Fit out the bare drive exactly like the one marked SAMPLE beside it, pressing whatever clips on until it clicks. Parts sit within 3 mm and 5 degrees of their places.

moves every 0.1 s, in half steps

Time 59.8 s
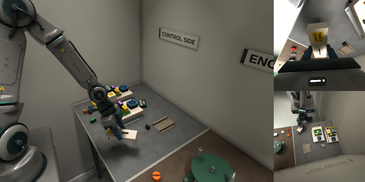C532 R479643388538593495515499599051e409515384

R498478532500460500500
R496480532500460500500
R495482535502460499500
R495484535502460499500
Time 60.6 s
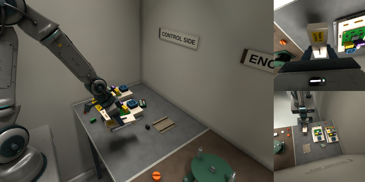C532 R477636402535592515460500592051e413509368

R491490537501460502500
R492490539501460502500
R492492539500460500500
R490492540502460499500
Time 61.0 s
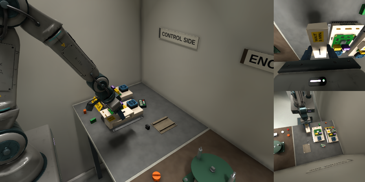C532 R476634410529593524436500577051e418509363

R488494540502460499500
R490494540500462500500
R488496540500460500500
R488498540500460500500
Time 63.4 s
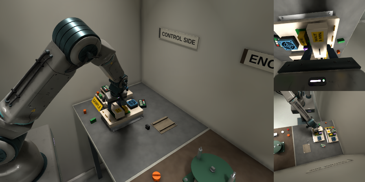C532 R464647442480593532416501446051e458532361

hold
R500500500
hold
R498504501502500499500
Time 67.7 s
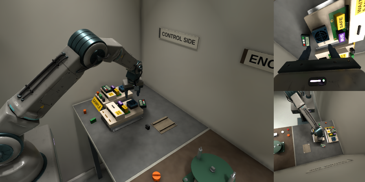C532 R491644466493596526404500473061e459545383

R572544562493520498500
R559552551493520498500
R546560540495518497500
R529558523498512499500
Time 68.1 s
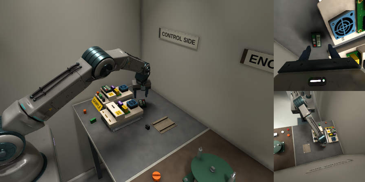C532 R503654477497598522401500487061e461562396

R515546510
R505526503
hold
hold
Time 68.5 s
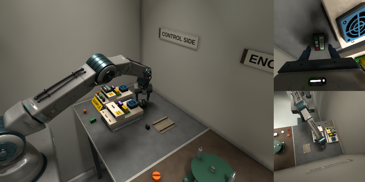C532 R505661478498598522401500489061e462568398

hold
hold
R500514500
R500528500
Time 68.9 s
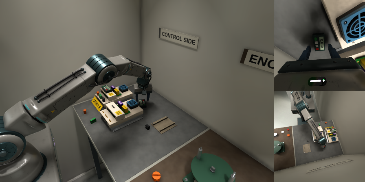C532 R505662478498598522401500489061e462569398

R501536502
R501532502
R500524500
R500514500
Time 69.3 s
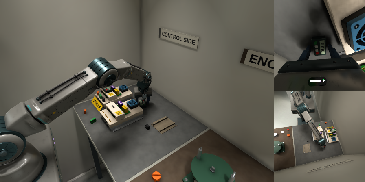C532 R505668479498598522401500489061e462573400

R500506500
hold
R500500500
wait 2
R500500500499500498460
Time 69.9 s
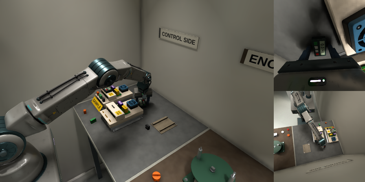C532 R505669479498598522401500489058e462573400

R500500500499500498460
R500500500500500500460
R500500500500500500490
R500494500500500500490
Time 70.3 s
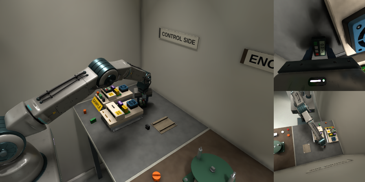C532 R505669479498598522401501489043e462573400

R500482500500500500490
R500468500501508502500
R499458498501522502500
R497452497500534500500
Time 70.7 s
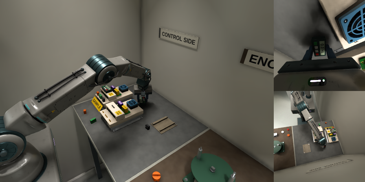C532 R505662479500598522400500498043e461569399

R495452495500540500500
R492454494500540500500
R491458490500538500500
R489460490500538500500
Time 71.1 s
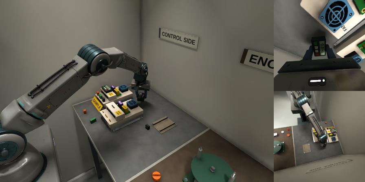C532 R503653477506597522403500525043e456559399

R486462487500540500500
R484464488500540500500
R482466486500540500500
R479470485498538501500
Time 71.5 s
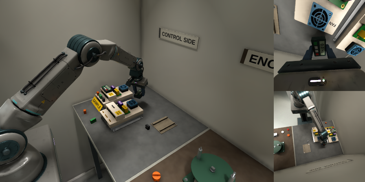C532 R500646475511597520414500551043e449550399

R478472481498538501500
R476474481500540500500
R476474479500540500500
R474476480500540500500
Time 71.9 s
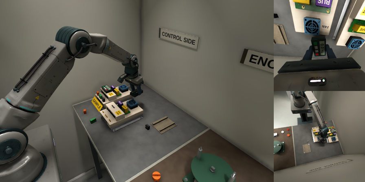C532 R496642472515597516429499570043e441542399

R472480479500538500500
R472482479500538500500
R471484477500538500500
R471484477498540501500
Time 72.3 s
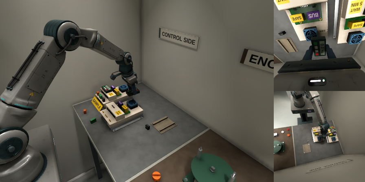C532 R489638467519597512454499589043e433536399

R471488475498540501500
R471488477500540500500
R469492475500540500500
R469490475500538500500
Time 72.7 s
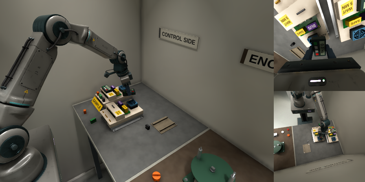C532 R483635462521598506480499598043e425532400

R469494475498538501500
R471496475500540500500
R469498475500540500500
R469498477500538500500
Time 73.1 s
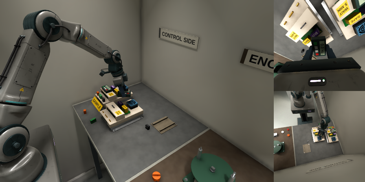C532 R478635458522598501504498600043e418529400

R471498477498538501500
R473502476498540501500
R474502478500540500500
R474504478500540500500
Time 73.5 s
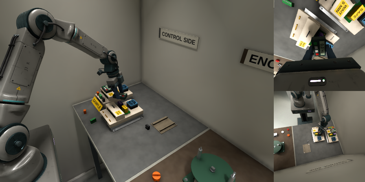C532 R471635452521598494535499594043e413528401

R474504480500538500500
R476508481500538500500
R476510481500540500500
R478510481500540500500
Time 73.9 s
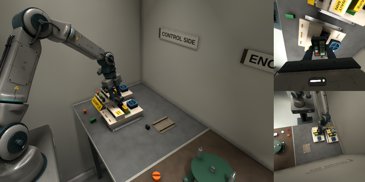C532 R466637449518598488559499581043e409528402

R479510485500538500500
R482512486500538500500
R484514488500540500500
R487518489500534500500
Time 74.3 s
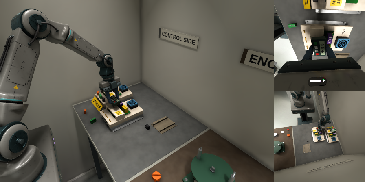C532 R463639446514598484579499562043e406529404

R487526491500524500500
R492524492500512500500
hold
R499502498
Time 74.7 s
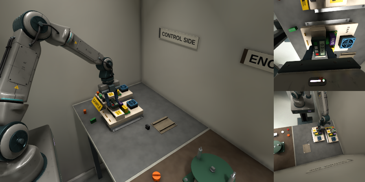C532 R461643445513598483583499555043e405531406

hold
hold
R500504500
R500510500
R500514500
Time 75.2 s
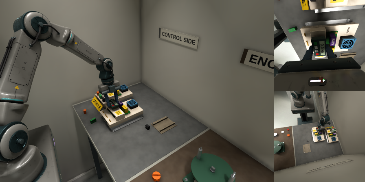C532 R461644445513598483583499555043e405531406

R500514500
R500514500
R500516500
R500512500
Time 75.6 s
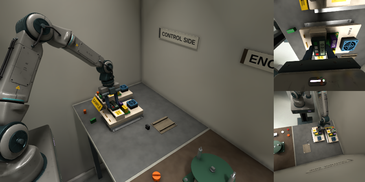C532 R461647445513598483583499555043e406533407

hold
hold
R500512500
R500520500
R500528500
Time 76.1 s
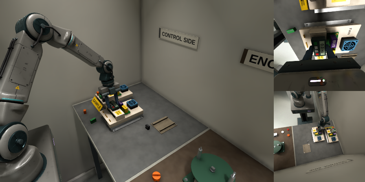C532 R461647445513598484583498555043e406533408

R500534500
hold
hold
R500522500
